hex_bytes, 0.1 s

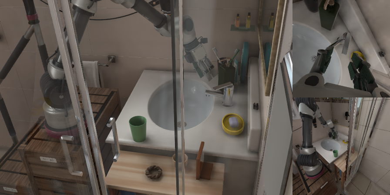R 215 699 1245, 43 90 -4, 40 -23 -89, 56. Camera 878, -4 54 84, 100 7 0

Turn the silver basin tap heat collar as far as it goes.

82681C8587FD7DF7E2810
